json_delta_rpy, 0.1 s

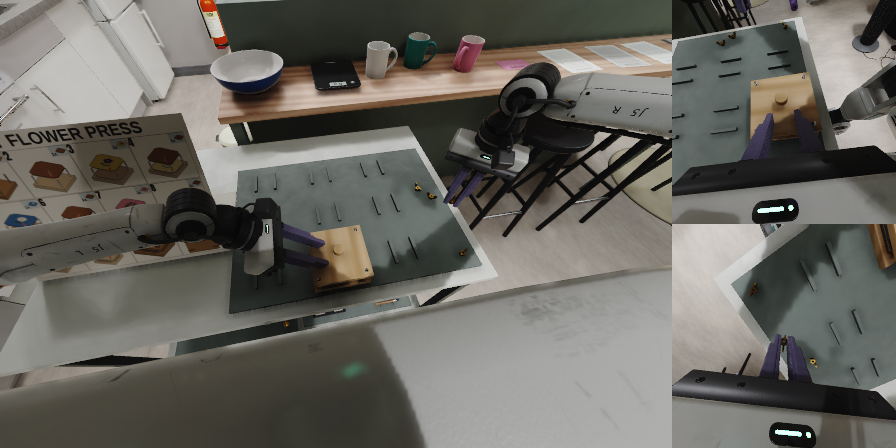R 430 -362 94, 1 0 -100, 63 77 0, 12. L 354 -15 75, 1 -66 -75, -100 -1 0, 38. Base. Head -10 57. Camera 137 -12 529, 53 -10 -84, -18 -98 0

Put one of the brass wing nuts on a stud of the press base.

{"right": {"position": {"x": -0.8, "y": 18.0, "z": 3.6}, "rotation": {"roll": 0.1, "pitch": 0.0, "yaw": 3.6}, "grip": 0.07}}
